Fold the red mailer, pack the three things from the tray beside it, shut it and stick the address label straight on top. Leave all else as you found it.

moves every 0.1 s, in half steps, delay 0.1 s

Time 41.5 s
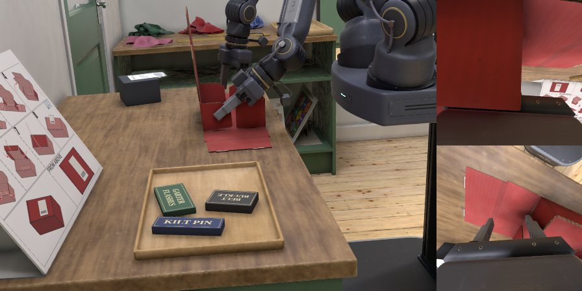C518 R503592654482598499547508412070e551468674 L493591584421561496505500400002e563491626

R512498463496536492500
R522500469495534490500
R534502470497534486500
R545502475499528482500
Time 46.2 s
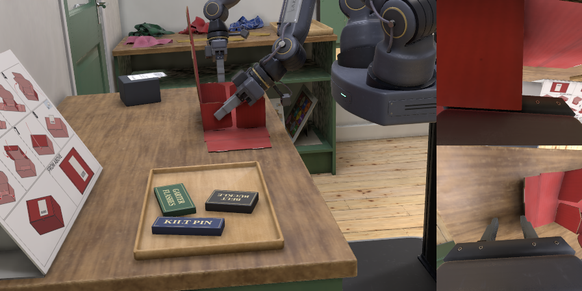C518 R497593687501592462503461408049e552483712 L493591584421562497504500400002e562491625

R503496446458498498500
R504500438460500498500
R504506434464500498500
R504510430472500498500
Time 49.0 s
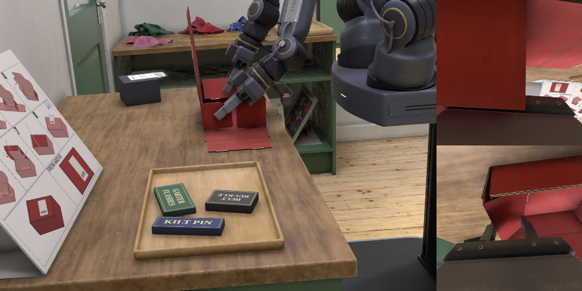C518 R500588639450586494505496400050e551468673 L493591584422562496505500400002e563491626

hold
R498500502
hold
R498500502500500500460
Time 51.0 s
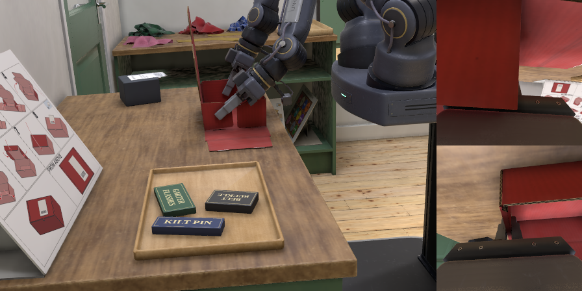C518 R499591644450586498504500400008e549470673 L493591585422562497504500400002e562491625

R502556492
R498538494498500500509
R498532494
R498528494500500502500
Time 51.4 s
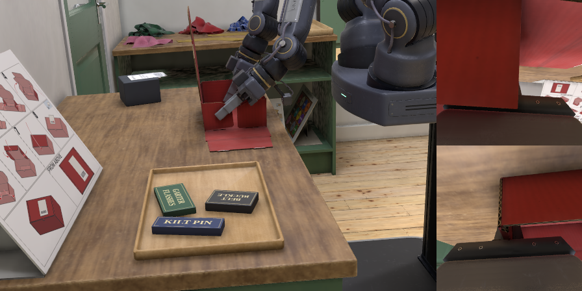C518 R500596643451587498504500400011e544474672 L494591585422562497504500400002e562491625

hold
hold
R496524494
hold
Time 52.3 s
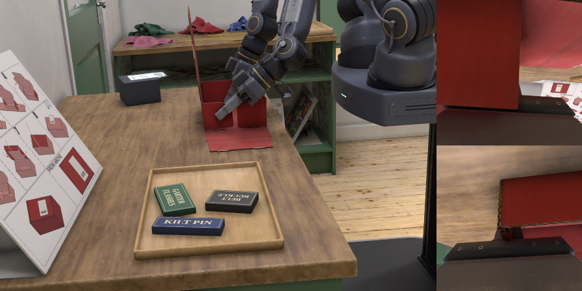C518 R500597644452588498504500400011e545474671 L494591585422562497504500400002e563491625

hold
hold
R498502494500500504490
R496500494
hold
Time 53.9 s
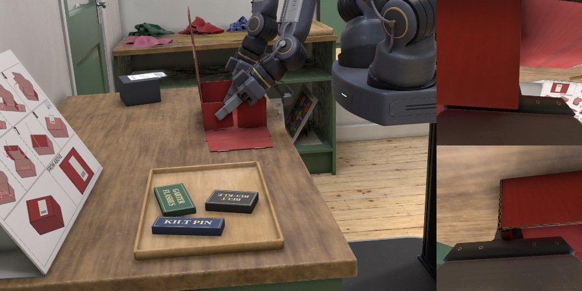C518 R500597644452588498504500400010e544474672 L494591585422562497504500400002e562491625

hold
R496524494
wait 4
R496524494500500508500
hold
hold
hold
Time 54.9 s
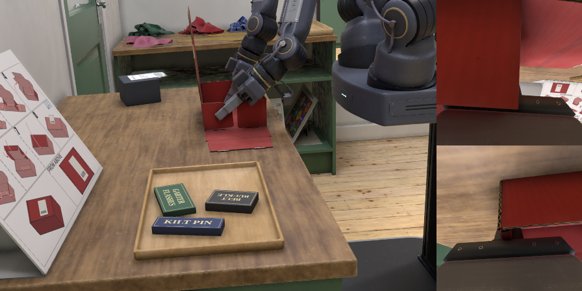C518 R500597643453588498504500400010e544474671 L494591585422562497504500400002e562491625

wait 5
R496522494
R496512494
R496500494
R496500494
hold
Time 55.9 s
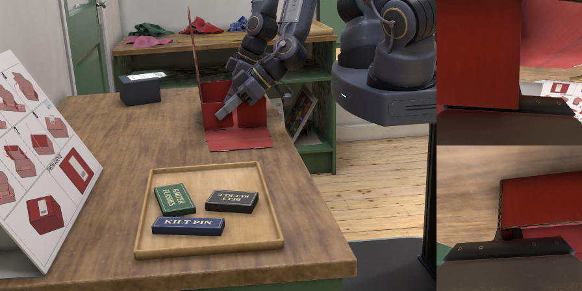C518 R500597644452588498504500400010e545474671 L494591585422562497504500400002e563491625

R498502494
hold
L502500498500500500500
hold
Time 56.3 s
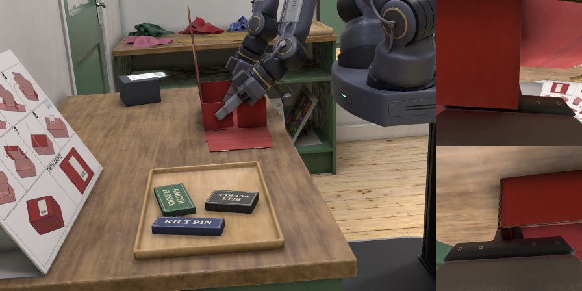C518 R500596644451587498504500400010e544474672 L494591585422562497504500400002e563491625

L500500500
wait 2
R500504496500500502490 L500500500500500502540
L500500500500500502540
L500500500500500502540
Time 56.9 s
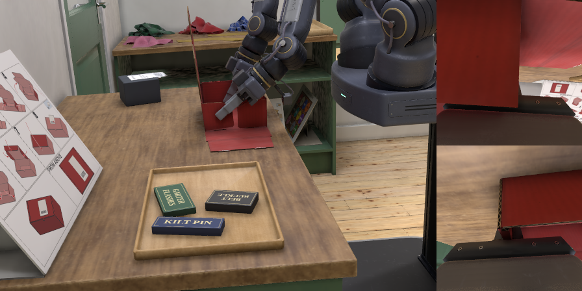C518 R500596643451587498504500400010e544474672 L494591584422563497504500400002e563490625

L500500500500500502540
L500500500500500500535
hold
hold
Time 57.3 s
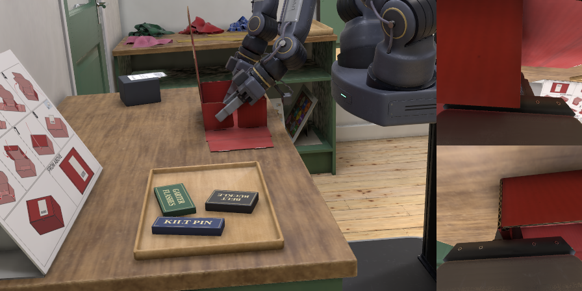C518 R500596643451587498504500400009e544474672 L494591585422562497504500400042e563490625

L502500498
hold
hold
L506490500500500496500
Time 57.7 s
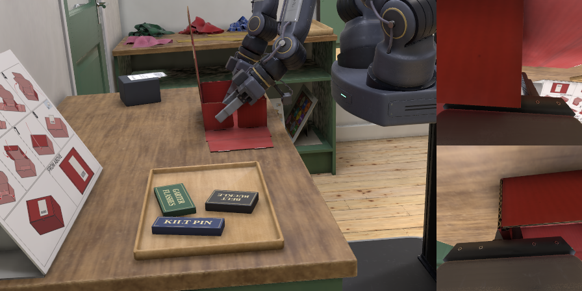C518 R500596643451587498504500400009e544474672 L494591585422562497504500400050e563490625

L518462499501500486500
L528436494501500478500
L531434478502500472500
L526452460502500468500
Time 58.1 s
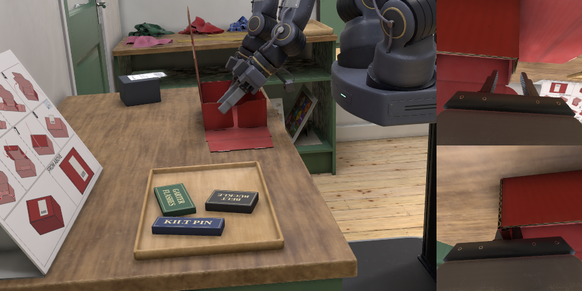C518 R500596643451587498504500400009e544474672 L497583584428569497504500400050e568477616

L518474437502500464500
L514492423500500464500
L509502419500500470500
L508504423500500472500
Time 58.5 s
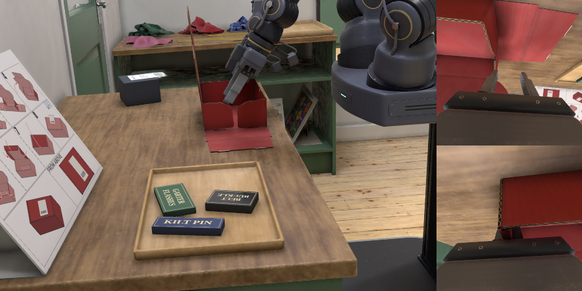C518 R500596643451587498504501400009e545474672 L501577573447585498504500400050e570459578

L508514425500500470500e489518372
L509530419502500466500e476530401
L509548419504500464500
L507558417502500464500
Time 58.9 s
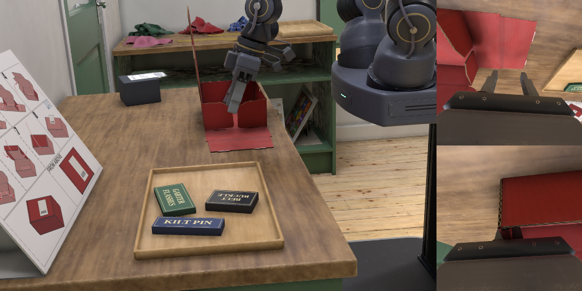C518 R500596643451587498504500400009e545474672 L502581556468595498504500400050e568462550

L505562418502500464500
L505564414502500464500
L504548434501500474500
L504524468499500486500
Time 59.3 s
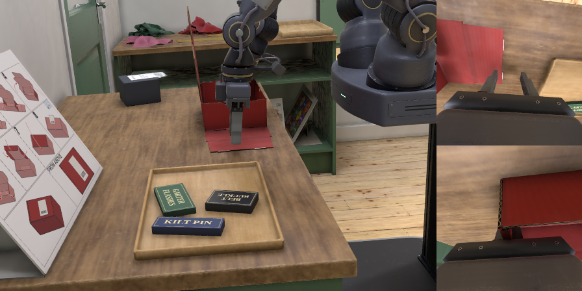C518 R500596643451587498504501400009e545474672 L503593538494600500504501400050e556474537

hold
hold
hold
L506508502500498502500
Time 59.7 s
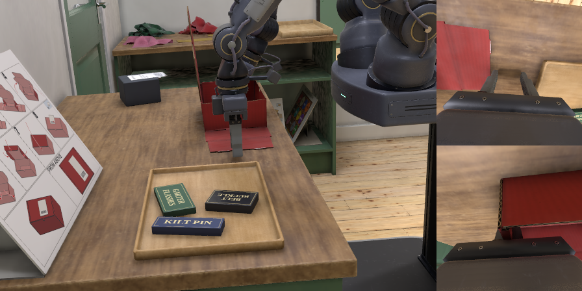C518 R500596643451587498504500400009e545474672 L504597534500600500504500400050e554478536

L508516504
L508516504
L504512506
L502506508
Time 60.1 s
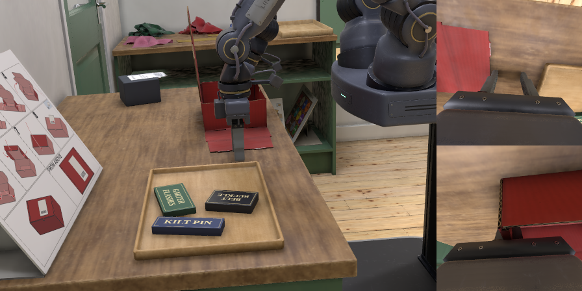C518 R500596643451587498504501400009e545474672 L505599534500600500505500400050e553479536

L499500512
L499500514500500500500
L501498514502500500500
L503490510512500499500
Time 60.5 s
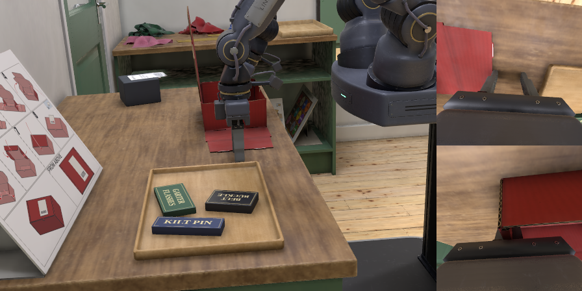C518 R500596643451587498504500400009e545474672 L504600536500600500505500400050e552479537

L501478510522500501500
L501474514530500502500
L501476518534500502500
L501478522538500502500
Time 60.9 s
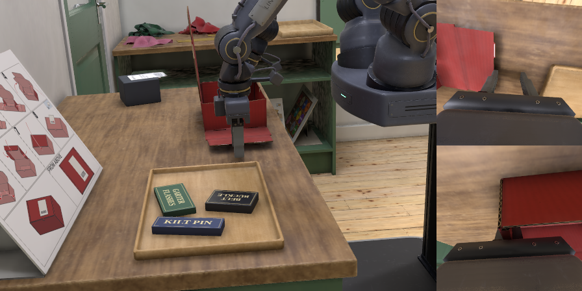C518 R500596643451587498504501400009e545474672 L504597537499599513505513401049e556479530

L500482528540500502500
L500486532540500502500
L500490538542500502500
L501494546542500502500
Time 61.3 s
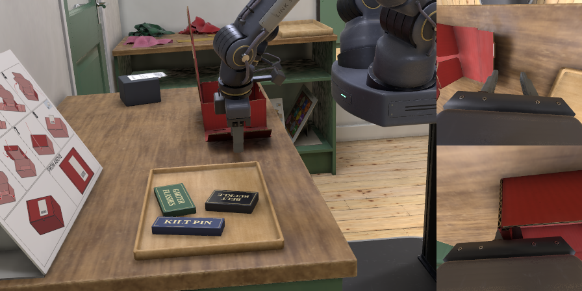C518 R500596643451587499504501400009e545474672 L504593540498592539505539408049e561483520

L501496552540502502500
L499498556538502502500
L499496554536500502500
L499498558532498502500
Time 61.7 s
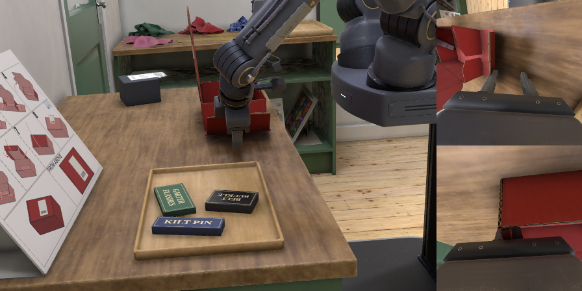C518 R500596643451587499504501400009e545474672 L504592550497577564503564423049e561492511

L500500570524500503500
L498502568514500501500
L499500562508500502500
L499494556502494506500
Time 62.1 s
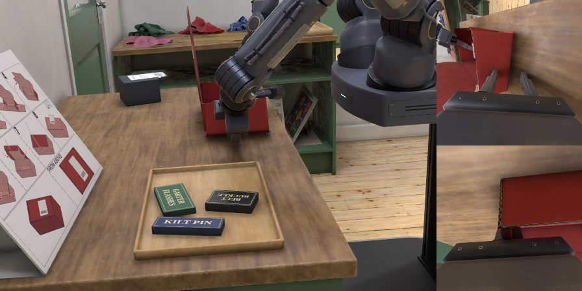C518 R500596644451587499504501400009e545474672 L503592562496564577503577436050e559498508

L501484548501486510500
L500472536499478516500
L502464530497474522500
L502464536495474524500
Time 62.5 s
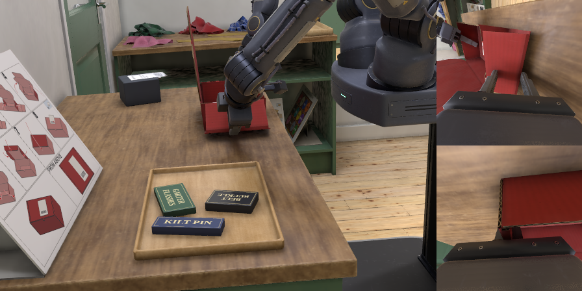C518 R500596644451587499504501400009e545474672 L502589570484563576504577437051e563495508

R499504490 L504472542491476523500
L505480546485478521500
L505488548481482517500
L505496550477486513500
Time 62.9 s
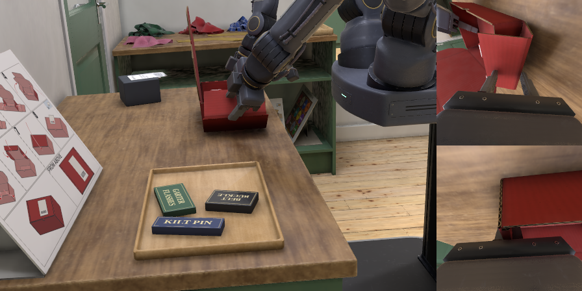C518 R500596644451587499503501400009e544474672 L502582575458565563503571429050e572489506

L505504550472490510500
L505514548470496504500
L504520544470502496500
L504526542469504492500
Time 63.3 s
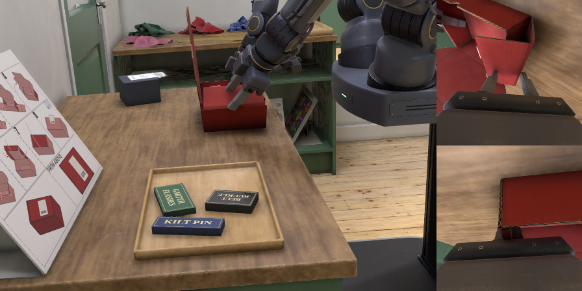C518 R500596644451587499503501400009e544474672 L502579581445573542504552415050e570480515

L504532540467504492500
L504540536467502492500e448482605
L504546534467502492500
L505556526467502490500
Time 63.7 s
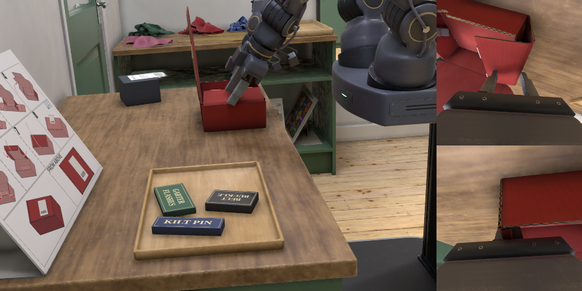C518 R500596644451587499503501400009e544474672 L502579585446582519505526404050e564467542

R498500500500500500500 L498500500500500500500
L498498498516500499500
L496500492
hold
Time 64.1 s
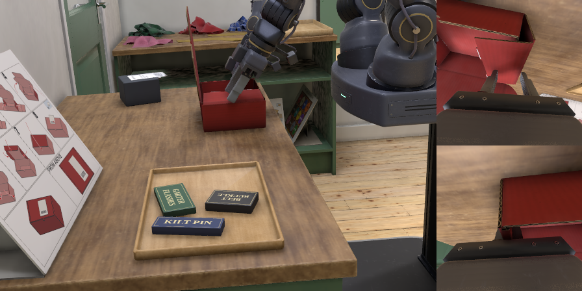C518 R499597644451587499503501400009e545474672 L501579586445583509506515401050e564465550

L500502502504500500500
hold
hold
R502504498 L498504500512502499500
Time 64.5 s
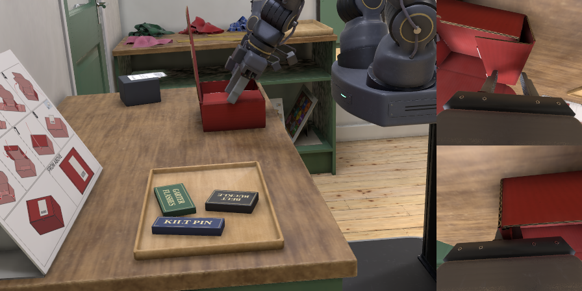C518 R499597644452587499503501400009e545474672 L502579586446583511505516402050e564465549

R502506498 L498506498526504497500
L496510496534504496500
L496512498536504496500
L494516504536504496500
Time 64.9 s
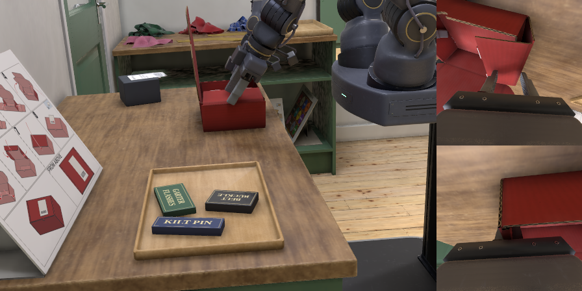C518 R499597644452588499503501400009e544474672 L502579585447581523504530405050e565467540

L495518510536504498500
L493520516534502498500
R500506496 L493522520528502498500
L493524526518502499500
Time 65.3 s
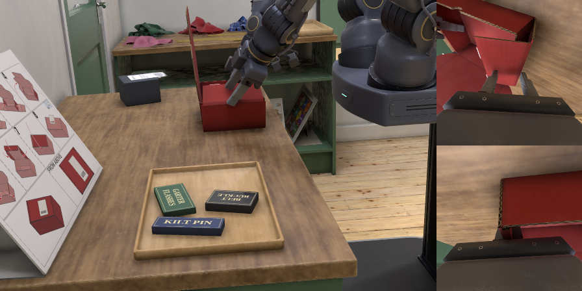C518 R499597644452588499503501400009e544474672 L502578585448575541503549413049e567476523

L494528528
L493530522504502498500
hold
hold
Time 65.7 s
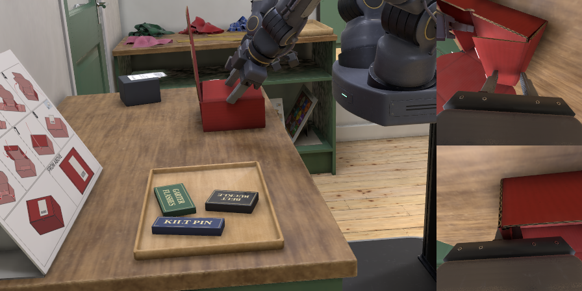C518 R499597644452588499503501400009e545474671 L502579589448572545503554416050e565481518

L500498502502500500500
hold
hold
hold
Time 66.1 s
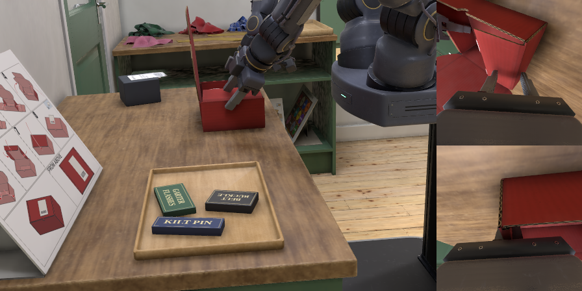C518 R499597644452588499503501400009e545474672 L501581589448572546503555417050e563483518

hold
L502500502
L502502504490500499500
L502506506476500499500
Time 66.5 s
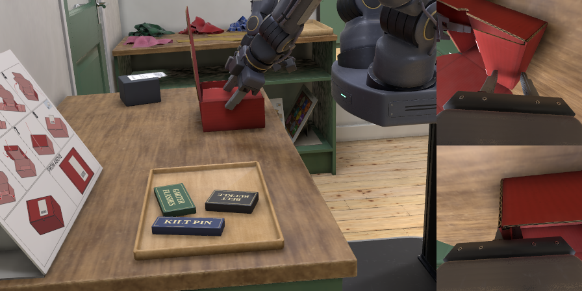C518 R499597644452588499503501400009e545474672 L501581589448572546503555417050e563483517

L500506508470500500500
L500508506470500500500e483456591
L500508506472500500500e485464587
L500510504474500499500e487472583
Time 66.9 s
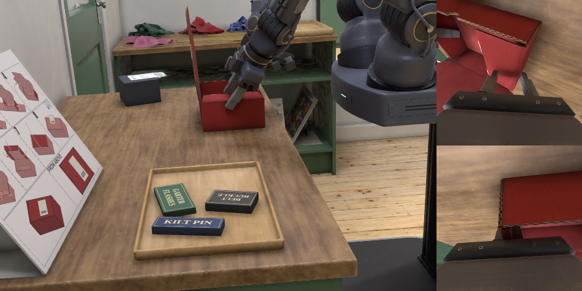C518 R499597644452588499503501400009e545473671 L501582590449580531503538408050e560473534

L500510504474500499500e488480577
L500512504478500499500
L500512502480500499500
L500512502480500499500
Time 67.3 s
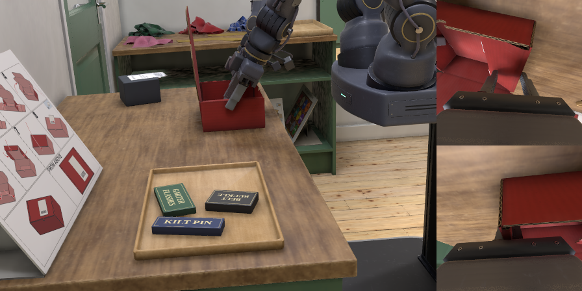C518 R499597644452588499503501400009e545473671 L501584590449585516503521402050e558468550

L498512500484500499500
L500512498488500499500
L500512494490500499500
L502512494490500501500
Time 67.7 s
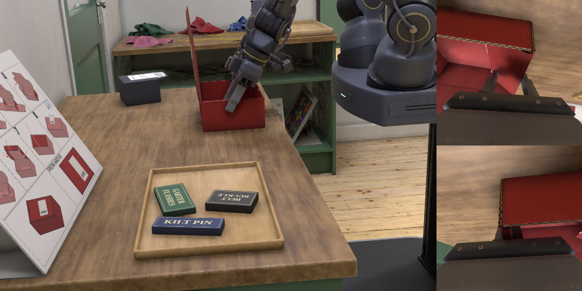C518 R499597644452588499503501400009e545473671 L501586590450586506504509400050e556468559

L502512494490500501500
L502510494
R500506498 L499508490496500500500
L501508488
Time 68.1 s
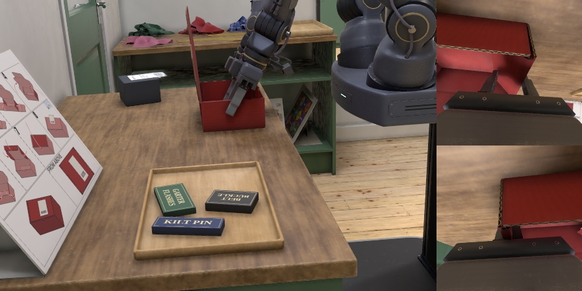C518 R500597644452588499503501400009e545473671 L501589590450587501503503400050e554469561

L501506488
L501506488
L501506488
L501506488498500500500
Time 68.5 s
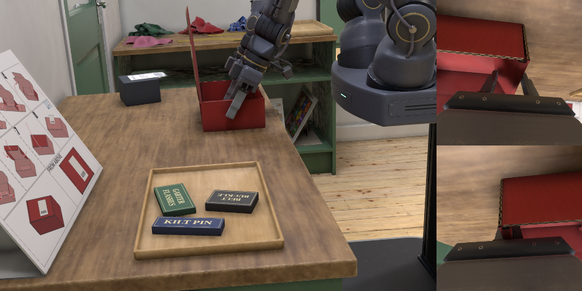C518 R500597644452588499503501400009e545473671 L501590588450587500503502400050e553470560

L501502490
hold
hold
hold
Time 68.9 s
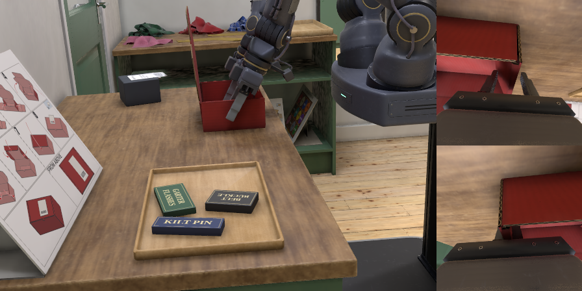C518 R500597644452588499504501400009e545473671 L501591586450587500503501400050e553470560

L500500498500500500460
L500500500500500500460
L502500500500500500460
hold
L502500498498500500460
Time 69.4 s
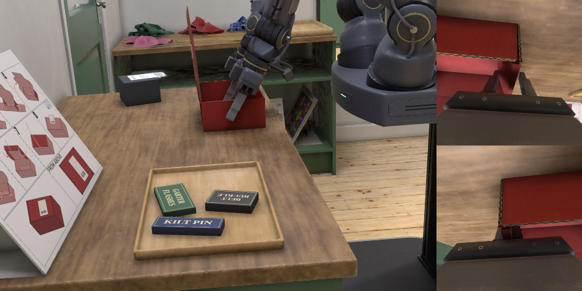C518 R500597644452588499504501400009e545473671 L501591586450587500503502400036e553470559

L500500496498498500471
L500500494
hold
hold
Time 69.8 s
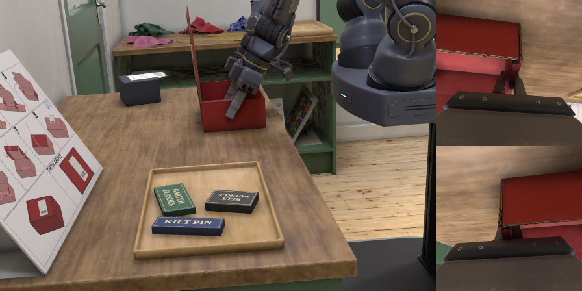C518 R500597644452588499504500400009e545473671 L501591586450587501504503400014e553470559

L502504504498502500500
hold
hold
R500506500500500502509 L502524506500502500509
L502540506
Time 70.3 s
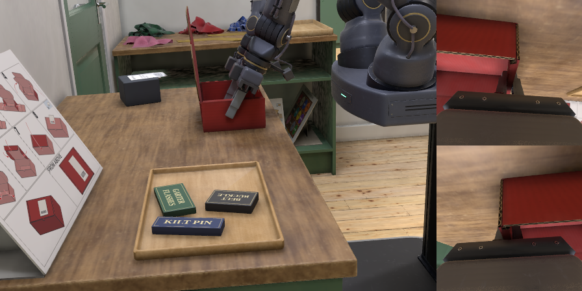C518 R500597644452588499503501400009e545473671 L501591585450587499504501400009e553470560

L502550506
L498542504504500500509
L502526506
L500528506
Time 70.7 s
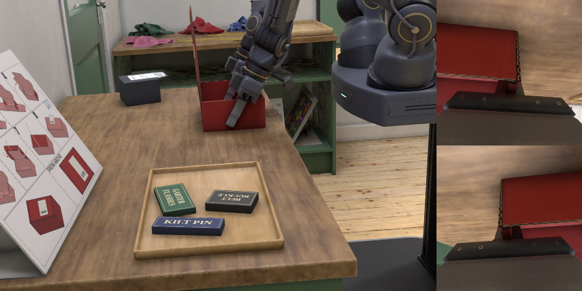C518 R500597644452588499503501400010e545473671 L501597585451587499504501400010e548474559

L500530506
L498530504
L498530504
hold
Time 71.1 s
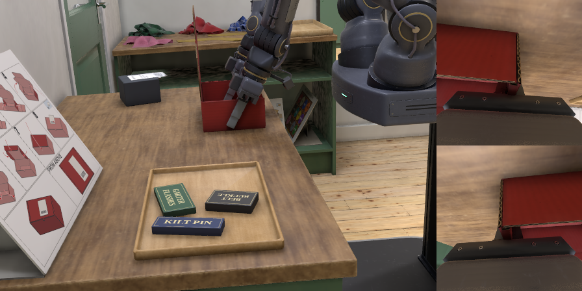C518 R500597644452588499503501400010e544474671 L501597585452588499504502400010e548475560

L498530504498502506500
hold
hold
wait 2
R498504500 L498526504
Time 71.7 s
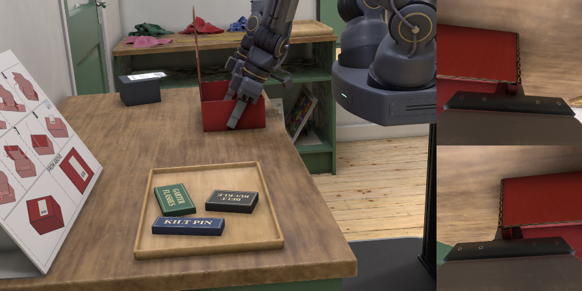C518 R500597644452588499503501400010e545474671 L501597585453588499504501400010e548474561

R498500500500500504500 L498510504
R496496498498500506500 L498494504
L498492504
R496496500
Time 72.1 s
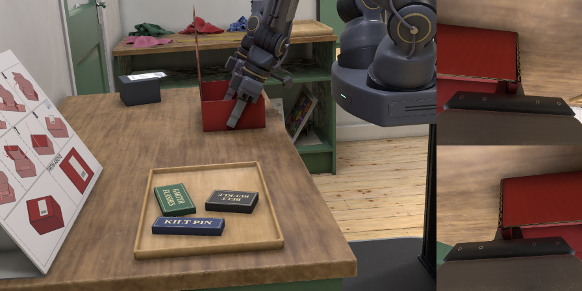C518 R499596644451587499503500400010e545474672 L501596585451587499504501400010e549474561

hold
hold
B500501500
B500508500
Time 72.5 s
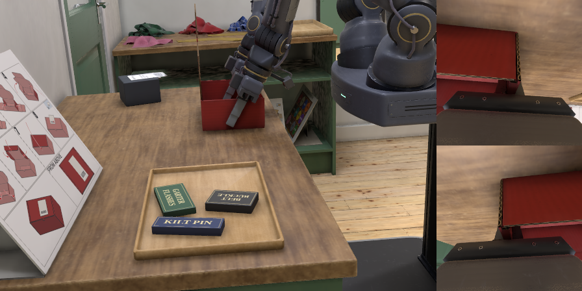C518 R499596644450587498504500400010e545474673 L501596586450587499504501400010e549474560

B500521500
B500536500
B500549500
B500556500
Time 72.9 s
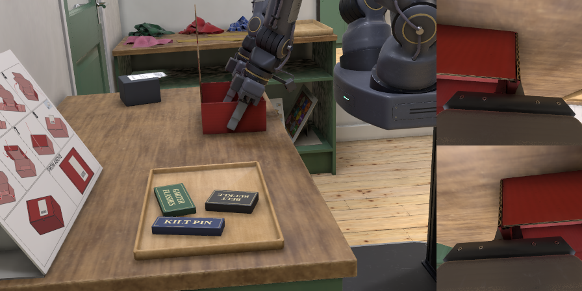C518 R499596634450587498504500400010e545474664 L501596575451587499504501400010e549474551

B500559500
B500558500
B500551500
B500541500
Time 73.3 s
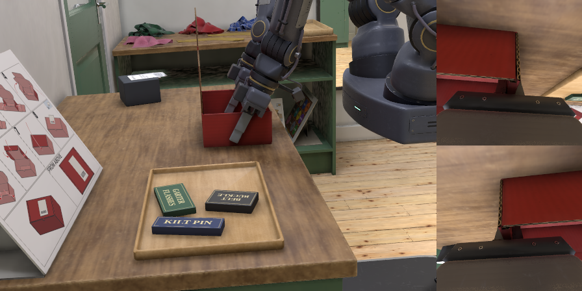C518 R500596609451587498504500400010e546474640 L502596550451587499504501400010e550474527

B500528500
B500513500
hold
hold
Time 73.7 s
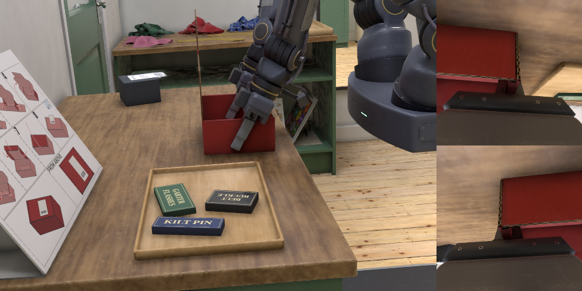C518 R501596599451587498504500400010e546474627 L502596540451587499504501400010e550474515

hold
hold
R502498500500500500500 L502498500500500500500
R502498500
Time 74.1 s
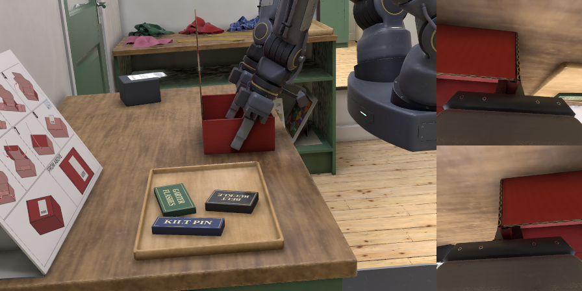C518 R501596599451587498504500400010e547474628 L502596541451587499504501400010e550474515

hold
L502500500
R502500500500500500531 L502500500500500500540
L502500500500500500540
L500500500500500502540
